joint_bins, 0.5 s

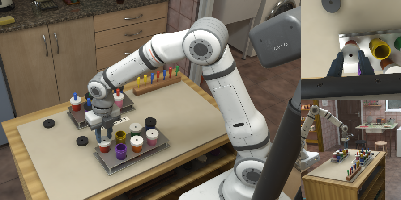R joints -37 25 107 0 47 34, 468 301 1009, 1 0 -100, 5 -100 0, 30. Torso joints 538. Base. Camera -305 631 1815, 66 -44 -61, -53 -85 5

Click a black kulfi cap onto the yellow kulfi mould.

132 163 69 121 142 118 139 128 128 128 128
